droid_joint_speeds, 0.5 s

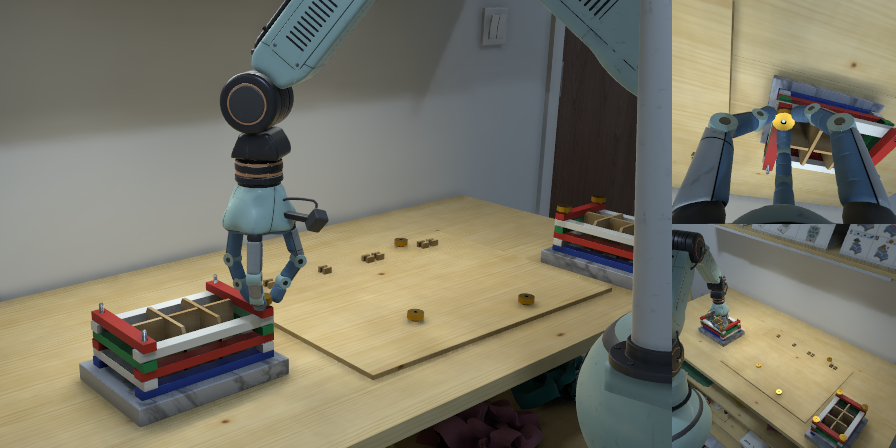R joints -30 37 100 -4 39 -40, 437 261 111, -1 0 -100, 29 96 -1, 20, tips 0 -19 146, 16 9 145, -15 8 146. Torso joints 308. Base. Camera -402 884 514, 71 -64 -28, -66 -75 1

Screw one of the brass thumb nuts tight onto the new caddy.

[0.00, 0.00, 0.00, 0.01, 0.00, 2.23, 0.96, 0.000, 0.000, 0.000, 0.000, 0.000, 0.000, 0.000, 0.000, 0.000, 0.000, 0.000, 0.000, 0.000]
